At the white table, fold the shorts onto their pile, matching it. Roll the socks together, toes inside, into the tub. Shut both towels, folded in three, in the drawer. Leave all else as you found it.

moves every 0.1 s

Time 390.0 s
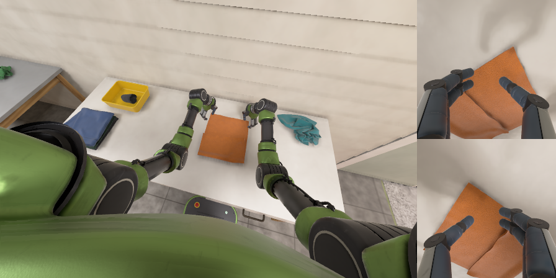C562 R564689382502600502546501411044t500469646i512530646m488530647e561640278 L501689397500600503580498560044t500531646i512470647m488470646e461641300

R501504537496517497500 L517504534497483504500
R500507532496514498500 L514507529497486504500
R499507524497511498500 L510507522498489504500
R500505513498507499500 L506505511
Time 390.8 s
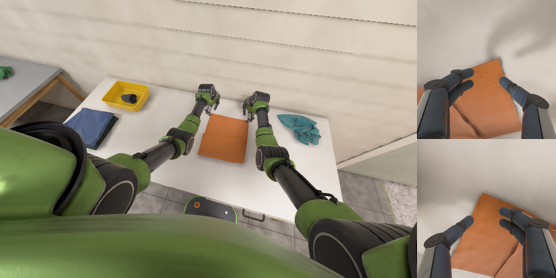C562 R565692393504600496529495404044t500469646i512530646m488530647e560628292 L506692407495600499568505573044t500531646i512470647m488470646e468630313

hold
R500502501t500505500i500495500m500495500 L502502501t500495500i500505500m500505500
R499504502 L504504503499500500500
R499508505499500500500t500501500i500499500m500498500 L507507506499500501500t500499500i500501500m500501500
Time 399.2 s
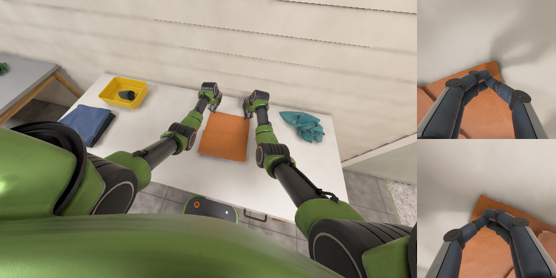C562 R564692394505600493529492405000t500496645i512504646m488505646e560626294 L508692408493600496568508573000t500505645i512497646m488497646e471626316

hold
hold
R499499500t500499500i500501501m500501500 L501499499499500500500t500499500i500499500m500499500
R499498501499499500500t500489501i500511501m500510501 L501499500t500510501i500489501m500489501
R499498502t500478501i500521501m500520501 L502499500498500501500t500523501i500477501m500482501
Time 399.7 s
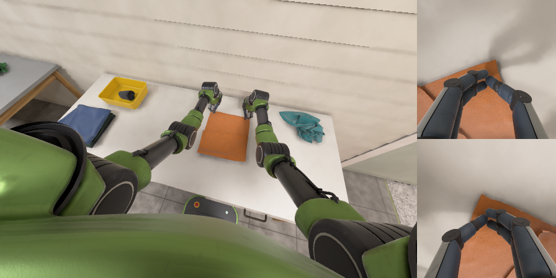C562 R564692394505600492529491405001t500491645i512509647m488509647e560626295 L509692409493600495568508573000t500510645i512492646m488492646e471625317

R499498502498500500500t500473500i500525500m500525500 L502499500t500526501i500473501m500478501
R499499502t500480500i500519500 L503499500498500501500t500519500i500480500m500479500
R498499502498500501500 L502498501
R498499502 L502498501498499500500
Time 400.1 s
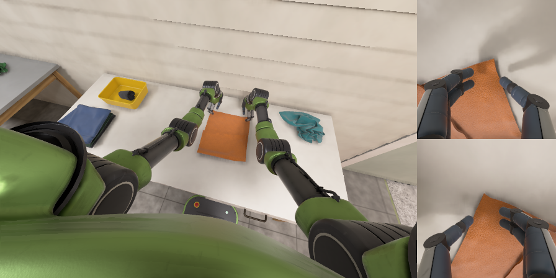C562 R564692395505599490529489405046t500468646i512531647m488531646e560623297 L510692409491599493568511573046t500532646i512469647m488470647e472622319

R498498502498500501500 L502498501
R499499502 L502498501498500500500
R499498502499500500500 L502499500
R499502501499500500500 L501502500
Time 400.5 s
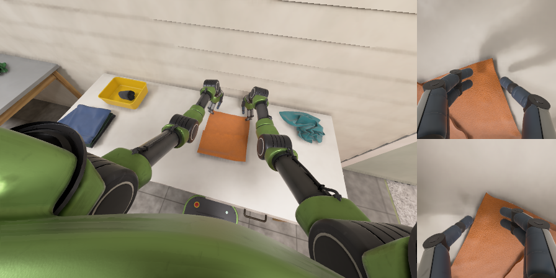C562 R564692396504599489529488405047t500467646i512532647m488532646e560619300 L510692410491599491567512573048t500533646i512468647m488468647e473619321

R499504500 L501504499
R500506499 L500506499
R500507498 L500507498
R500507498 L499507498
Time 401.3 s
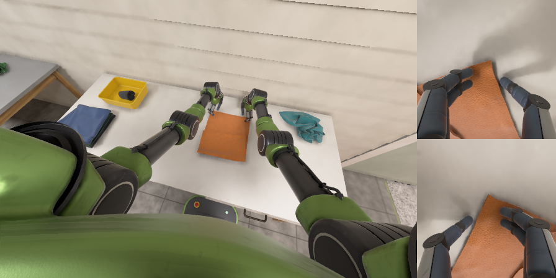C562 R564696397504599488529487405047t500467646i512532647m488532646e560616303 L511696410491599491567513573048t500533646i512468647m488468647e474616323

hold
hold
hold
L499498497
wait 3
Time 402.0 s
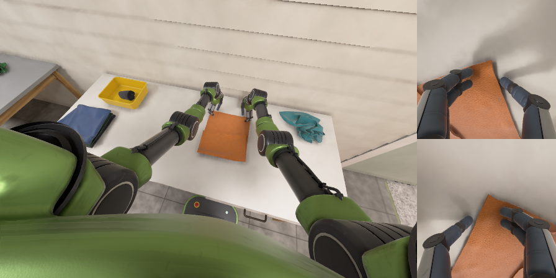C562 R564696397504599488529487405047t500467646i512532647m488532646e560616303 L511696410491599491567513573048t500533646i512468647m488468647e474616323

hold
R500499497 L500499497
R500501497 L499501497
R500502497 L499502497
R500503498 L499503498
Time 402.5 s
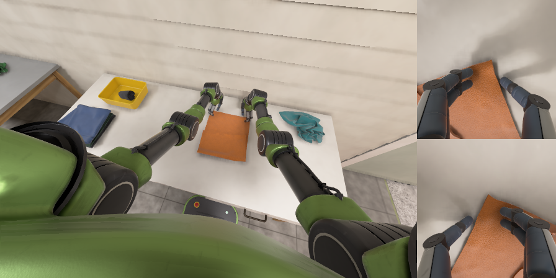C562 R564697397504599488529487405047t500467646i512532647m488532646e560616302 L511697410491599491568513573048t500533646i512468647m488468647e474616323

R500503497 L499503498
R500504497
R500503497 Lt500501500
hold
Rt500498500 Lt500502501
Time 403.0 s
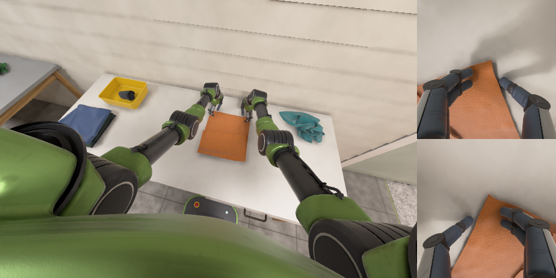C562 R564697397504599489529488405046t500468645i512532647m488532646e561616303 L511697410492599491568512573046t500532645i512468647m488468647e474616324

L498503497
hold
Rt500497501 Lt500503501
hold
Lt500503501
Rt500497501 Lt500504501
hold
Rt500502501i500495500m500496500 Lt500497501i500504500m500505500
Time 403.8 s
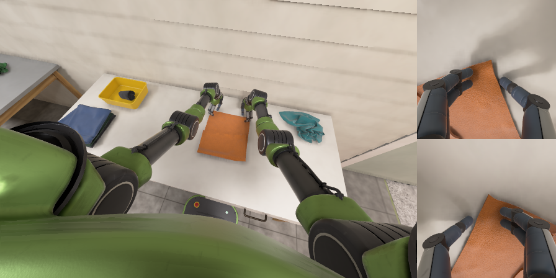C562 R564697397504599489529488405047t500468645i512532647m488532646e561616304 L511697411492599492568511573047t500532645i512468647m488468647e474616324

R500503496t500504500m500495500 Lt500496500i500505500
Rt500505500i500495500 L497503496t500495500i500505500m500505500
R501503494t500505500i500495500m500495500 L496503495t500494500i500505500m500505500
R501503493i500495500m500495500 L496503493i500505500m500505500
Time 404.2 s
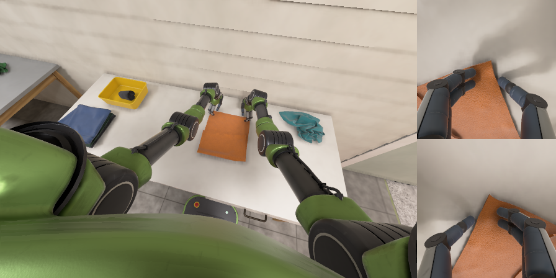C562 R564697397504599489529489405037t500471645i512525647m488526646e560617303 L510697410492599492568511573037t500528646i512474647m488474647e474617323

R501503492t500505500i500495500 L496503493t500495500i500505500m500505500
R501503493t500505500i500495500m500496500 Lt500495500i500505500m500505500
R501502493i500495500m500496500 L496502494t500495500i500505500m500505500
R501502493t500504500i500495500m500496500 L496503494t500495500i500505500m500505500
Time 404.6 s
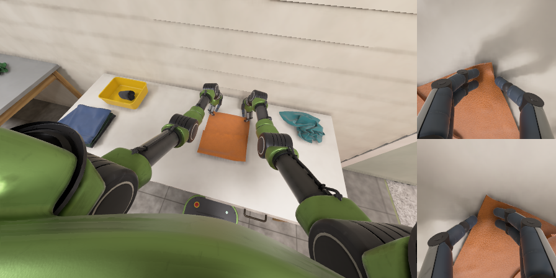C562 R564697396504599489529488405028t500475645i512520647m488521646e561618301 L510697409492599492568512573026t500523645i512480647m488480647e473619322

R501503493t500504500i500495500m500496500 Lt500495500i500505500m500505500
R501503493t500504500i500495500m500496500 L497503495t500495500i500505500m500505500
Rt500504500i500494500m500496500 L497503494t500495500i500505500m500505500
R501503494t500504500i500494499m500496500 L496503494t500496500i500505500m500506500
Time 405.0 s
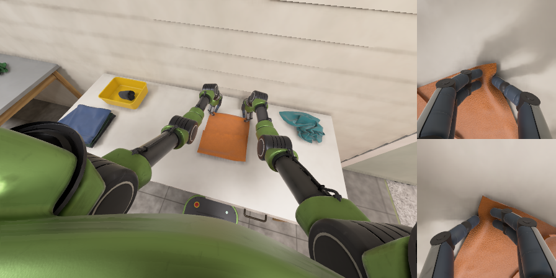C562 R564697395504599489529488405020t500479645i512515647m488517646e561620300 L509697409492599492568512573016t500518645i512485647m488485647e473620321

R501503494t500504500i500494499m500496500 Lt500496500i500506500m500506500
R501503494t500504501i500495500m500496501 L497503495t500496501i500505500m500506500
R501503494i500496500m500496500 L497503495t500496501i500506500m500506500
R501503494t500504500i500496500m500495500 L497503495t500495500i500506499m500506499
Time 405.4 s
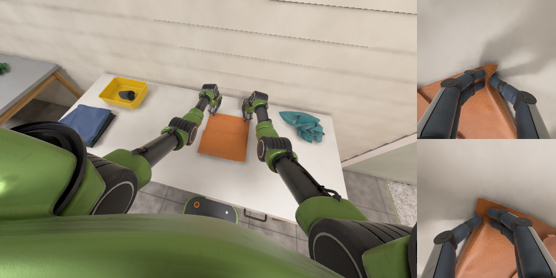C562 R565697394504599489529488405011t500483646i512509647m488513647e561621299 L508697408492599491568512573005t500514646i512491647m488492647e472621320

Rt500505500i500495500m500494500 Lt500494500i500506500m500506500
Rt500506500i500495500m500495500 Lt500494500i500506500m500506500
Ri500495500m500494500 Lt500498500m500506500
Rt500506500i500494500m500494500 Lt500496499m500504499
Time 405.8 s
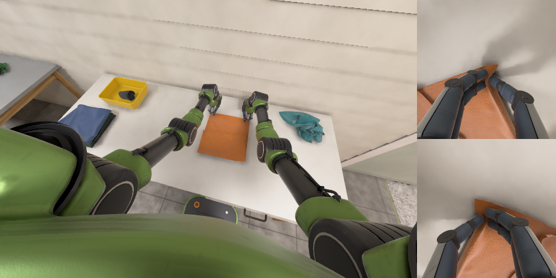C562 R565697394504599489529488405003t500487646i512505647m488508648e561622299 L508697408492599491567512573002t500513647i512494648m488494648e472622320

Rt500507499i500494499m500493499 L499504497t500489495i500507496m500508496
Rt500502499i500495499m500492499 L499504497t500483493i500511495m500512494
Rt500509496i500493497m500492496 Lt500479490i500514493m500515492
R500503497t500515493i500489495m500487494
Rt500520491i500486493m500485492
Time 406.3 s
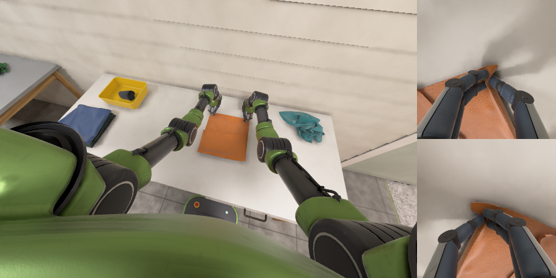C562 R565697394504599488529488405000t500488646i512502646m488506647e561622299 L508697408492599491567512573000t500511646i512496646m488496647e472622320

hold
hold
R499499497501500500500 L498499496500500500500
R498495495502500501500 L497495494501500499500
R497489491503500501500 L496489491501500498500
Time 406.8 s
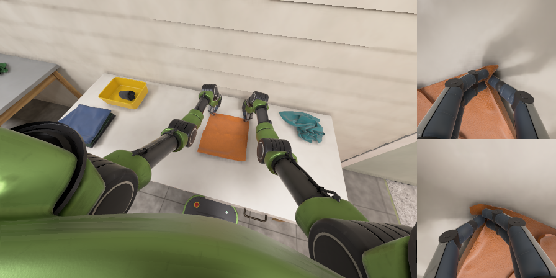C562 R564697393504599489529488405000t500490646i512499645m488505647e561623297 L508697407492599491567512573000t500511646i512496646m488496647e471623318

R497484487503500502500 L495483488502500497500
R497480484505500502500i500492496 L495479484503500497500
R497480483505500502500 L495479482504500496500
R497481482506500502500 L495480481504500496500
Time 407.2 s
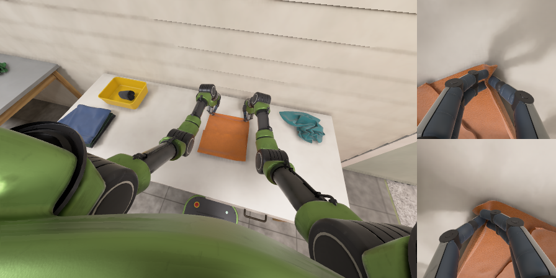C562 R563691389502600494530494405000t500490645i512497645m488505647e560632288 L507691402496600495568507573000t500511646i512496646m488496647e468632310

R497482482505500501500 L495482482504500496500
R497482482505500501500 L495483482504500497500
R497483482504500501500 L496483482503500497500
R497485484503500501500 L496485484503500498500
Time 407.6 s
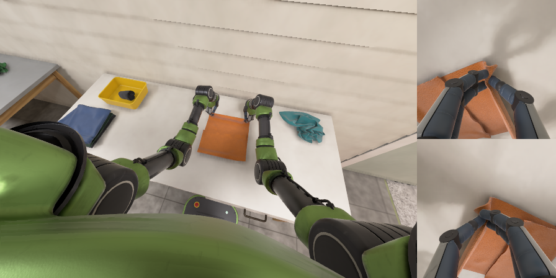C562 R562686384500600500530500404000t500490645i512497644m488505647e560638280 L505686398499600499568501573000t500511646i512496646m488496647e465638302

R498489487503500501500 L497488487502500498500
R499493492 L498493492
hold
hold
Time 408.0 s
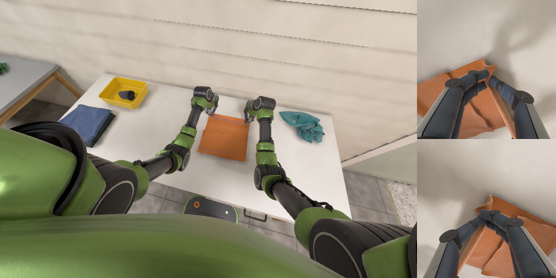C562 R562682380499600503530503405000t500490645i512497644m488505647e559641277 L505682394502600502568498573000t500511646i512496646m488496647e464641299

R500499500
hold
hold
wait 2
L500500500
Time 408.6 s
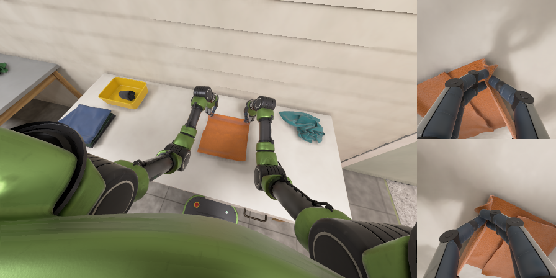C562 R562682380499600503530503405000t500490645i512497644m488505647e559641277 L505682394502600501568498573000t500511646i512496646m488496647e464641299

R500500500
hold
hold
hold
R500495496501500501500 L499495496501500499500
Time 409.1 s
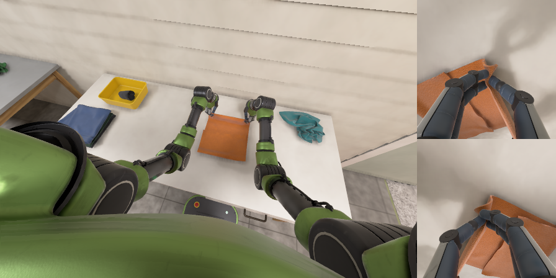C562 R562683381499600503530503405000t500490645i512497644m488505647e559640277 L505682394502600501568498573000t500511646i512496646m488496647e464641299

R499491492502500501500 L498491493502500498500
R498485487503500501500 L496485487503500497500
R497481482504500501500 L495481483504500497500
R496479479505500502500 L495479480504500496500
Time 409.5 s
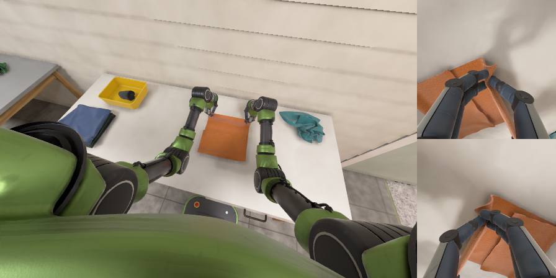C562 R561679377498600506530506405000t500490645i512497644m488505647e559643273 L504679391504600505568494573000t500511646i512496646m488496647e462643295

R496478478506500502500 L494479478505500496500
R496480478506500502500 L494480477505500495500
R496481477506500502500 L494481476505500495500
R495482476507500502500 L494482476505500495500
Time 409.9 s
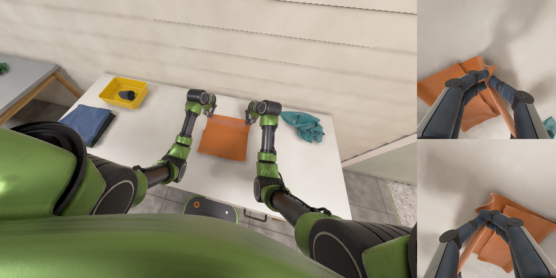C562 R560672371496599513529514405000t500490645i512497644m488505647e559647265 L502672384510599511567486573000t500511646i512496646m488496647e459647288

R495482476507500502500 L494483475505501496500
R495484475507500502500 L494484474505501496500
R495486474507500503500 L494485473505500495500
R495491473507500503500 L493490472505500495500
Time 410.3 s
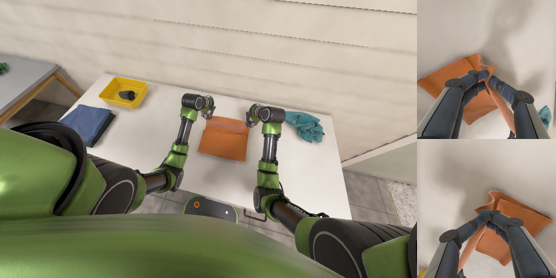C562 R558666363493597521529522407000t500490645i512497644m488505647e558650256 L500666376515598516567478571000t500511646i512496646m488496647e456651279

R494495472507500503500 L493495471505500495500
R494501472506500502500 L493502471505500495500
R494506472506500502500 L493506472505500495500
R494511473506500502500 L493510473505500495500
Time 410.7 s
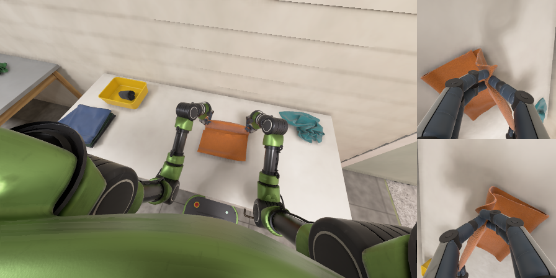C562 R556666354491595529528530409000t500490645i512497644m488505647e557653244 L498666367521595522565470570000t500511646i512496646m488496647e452654267

R495513474506500502500 L493513473504500496500
R495514475505500502500 L493515473504500496500
R495515476505500501500 L494515474504500496500
R495517477505500501500 L494516475504500496500
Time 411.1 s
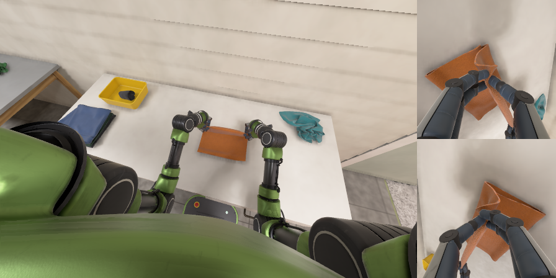C562 R554670347489593534527536411000t500490645i512497644m488505647e555655231 L497670360525593526564464568000t500511646i512496646m488496647e448655254

R496518478505500501500 L494518476504500497500
R496519479505500502500 L494519477504500497500
R496520480505500502500 L495520478504500497500
R496520480505500502500 L495520478504500496500
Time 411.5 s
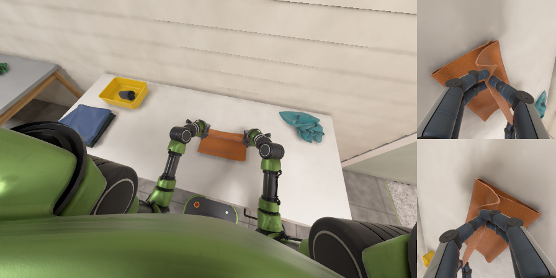C562 R552677340487591540527542413000t500490645i512497644m488505647e554654219 L495677351528591531562458566000t500511646i512496646m488496647e444654242

R496520479505500502500 L495520478504500496500
R496520479505500501500 L494520477504500496500
R496519478505500501500 L494519477503500497500
R496519478505500501500 L494519476503500497500
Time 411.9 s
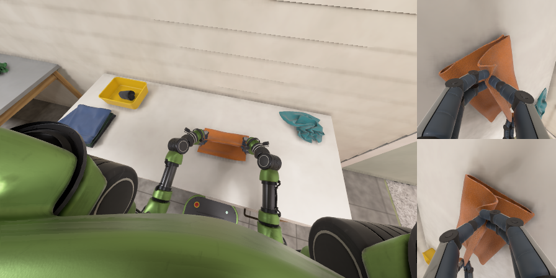C562 R551683334486588545526547416000t500490646i512497644m488505647e553653208 L493683345532588535560453565000t500512646i512496646m488496646e441652231

R496518478504500501500 L494518477503500497500
R496515482504501501500 L495515480503500497500
R497511486503501501500 L496512484
R498507491 L497507490502500499500
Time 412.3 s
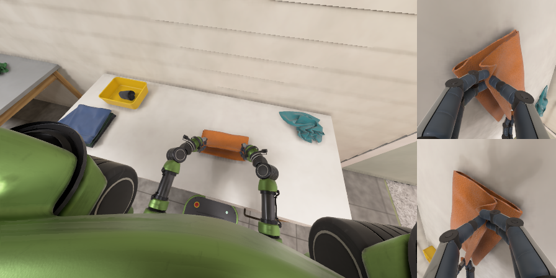C561 R550689328485586549525552418000t500490646i512497644m488505647e552651200 L491689338535586538558448563000t500512646i512496646m488496646e440649222

L499503495501500499500
hold
hold
hold
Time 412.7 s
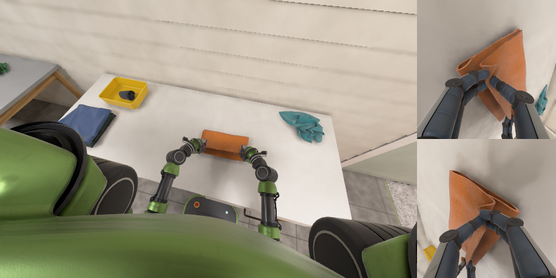C562 R549690326485585550524552418000t500490646i512497644m488505647e552650199 L491690337536585539558447562000t500512646i512496646m488496647e439649221

R499500499496499499500t500516492i500494496 L500500499497500503500m500513494
R499500498492499497500t500509495i500501499m500494497 L499501498493501506500t500488494i500505497m500506497
R499500498488499496500t500496498i500515501m500507499 L499501498490501509500t500502498i500491500m500491500
R499501498487500496500t500487500i500523502m500517500 L499501499489500510500t500511499i500482501m500482500
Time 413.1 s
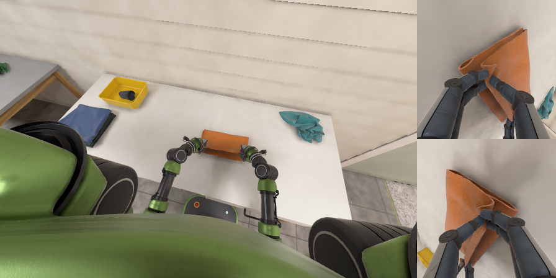C561 R549690326486589543527545415000t500490645i512500644m488506646e552651201 L491690336531589533561454565000t500512646i512495646m488495646e439650223

R499501498486500496500t500485501m500518500 L499501498489500510500t500513500i500481501m500481500
R500500497486500496500i500516502m500515501 L499500498490499510500t500511500
R501500493487500496500t500495500i500509501m500506500 L496500494490500509500t500505500i500494500m500494500
R501500489488500496500t500499500i500507501 L494500491491500509500t500501500
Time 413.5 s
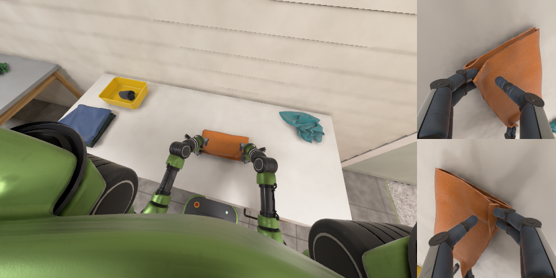C562 R549691324491595529528530409030t500476645i512521646m488524647e554652207 L490691335521595522565470570030t500524645i512477647m488477646e439651229

R501501486489500496500i500503500 L492500487491500508500
R502500484490500497500i500501500 L492500487492500508500
R502500484490500497500i500499500 L492500487492500507500
R502500484490500497500 L492500487492500507500
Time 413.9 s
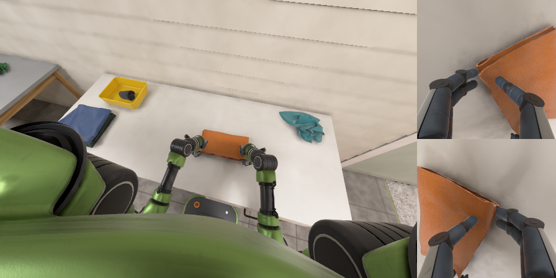C562 R550691320494598517529518406031t500476645i512524647m488523646e554653208 L488691331512599513567483572030t500524646i512477647m488477646e440652231

R502501485489500496500 L491501487492500507500
R502501485489500496500 L491501487492500508500
R502500485489500497500 L491501486492500508500
R502499485490500497500 L491499487492500507500
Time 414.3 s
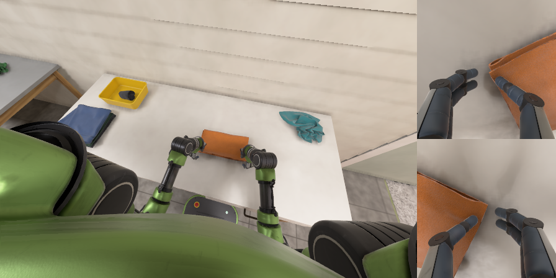C562 R551692314498600505530505405030t500476645i512523647m488523646e555653210 L484692326503600504568495573030t500524646i512477647m488477646e440652233

R502491488493499498500 L493491490494501505500
R502482492497498499500 L494481495497502502500
R503474495499497500500 L496474498500503501500
R503472496500497500500 L496472499500503500500
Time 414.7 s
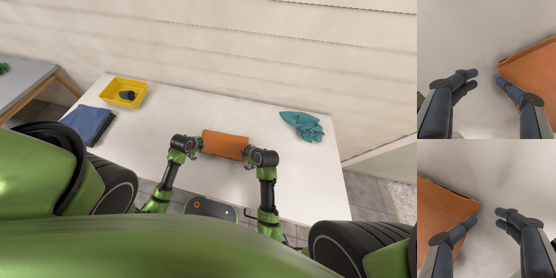C562 R551688311500600499531499405030t500476645i512523647m488523646e555653211 L482688324499600499569502572030t500524646i512477647m488477646e440653234

R503471496501497500500 L496472499500503500500
R503471497501497500500 L496471499500503499500
R503471497501497500500 L496471499501503499500
R503473497500497500500 L496473499501503499500
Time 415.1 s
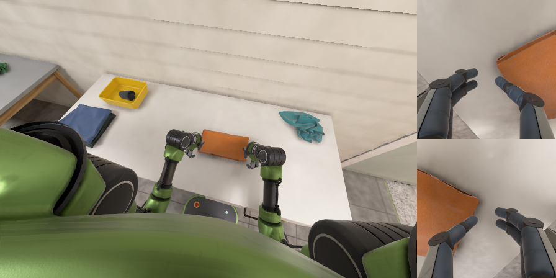C562 R553677310500600500535500406030t500476645i512523647m488523646e554654214 L481678324500600499572501569030t500524646i512477647m488477646e442653236

R502481497 L497481499
R501490498500499500500 L498490499
hold
hold
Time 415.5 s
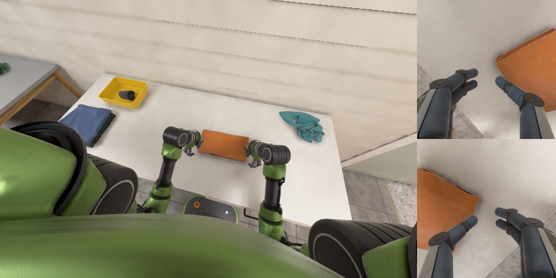C562 R553673310500600500536500407030t500476645i512523647m488523646e554654215 L480673324500600500573500568030t500524646i512477647m488477646e443653238

R500499499 L500499499
hold
B501498500
B504490500
B508479499
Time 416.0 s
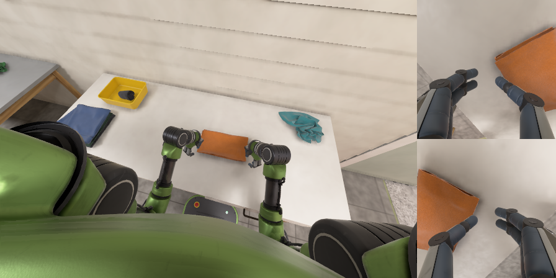C561 R554672310500600500536500407030t500476645i512523647m488523646e556654216 L481673324500600500573500568030t500524646i512477647m488477646e444653238

B511467498
B515457498
B518449498
B521442497
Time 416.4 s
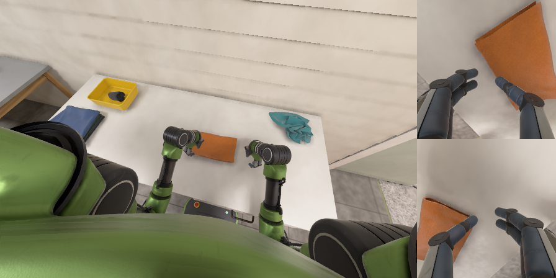C561 R554673310500600500536500407030t500476645i512523647m488523646e555654216 L481673324500600500573500568030t500524646i512477647m488477646e443653238

B523437497
B524435497
B524435497
B523436497
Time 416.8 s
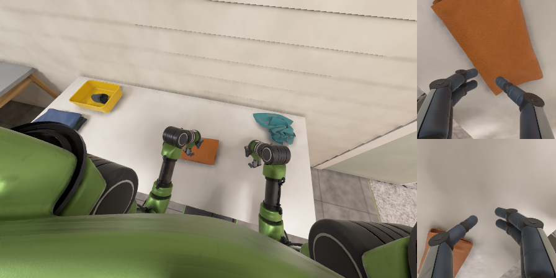C562 R553673310500600500536500407030t500476645i512523647m488523646e551654215 L480673324500600500573500568030t500524646i512477647m488477646e439653237

B521439497
B519445497
B517453498
B514462499
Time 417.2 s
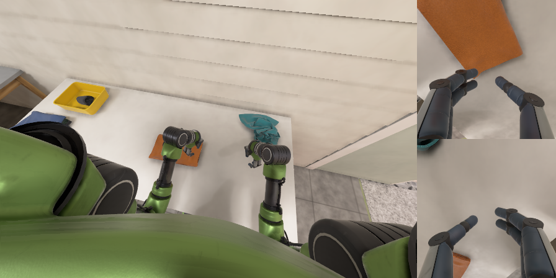C562 R552673310500600500536500407030t500476645i512523647m488523646e551654215 L479673324500600500573500568030t500524646i512477647m488477646e439653237

B510472499
B506484499
hold
hold
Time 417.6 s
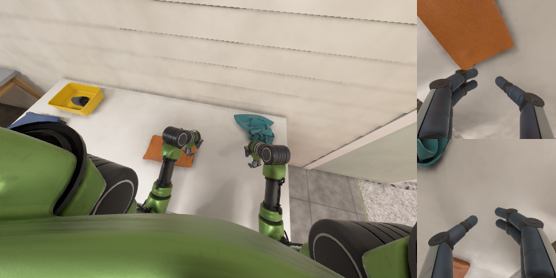C562 R552673309500600500536500407030t500476645i512523647m488523646e553654215 L479673324500600500573500568030t500524646i512477647m488477646e441653237

hold
hold
hold
hold
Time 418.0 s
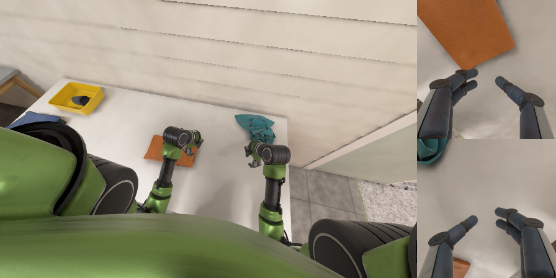C562 R553673310500600500536500407030t500476645i512523647m488523646e555654215 L480673324500600500573500568030t500524646i512477647m488477646e443653238

hold
hold
hold
R506497506501499500500t500493500i500507500m500507500 L503498503t500507500i500493500m500493500
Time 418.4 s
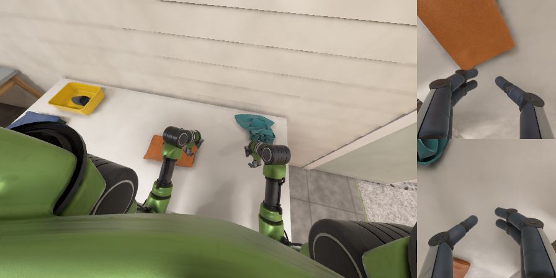C562 R553673310500600500536500407030t500476645i512523647m488523646e554654215 L480673324500600500573500568030t500524646i512477647m488477646e443653238

R513494514501498500500t500492500i500508500m500508500 L509495508501501500500t500508500i500492500m500492500
R524490525502496499500 L516493515502502500500
R531487533503495499500m500503500 L521491520503503500500
R536486539504494498500 L524491524503503500500
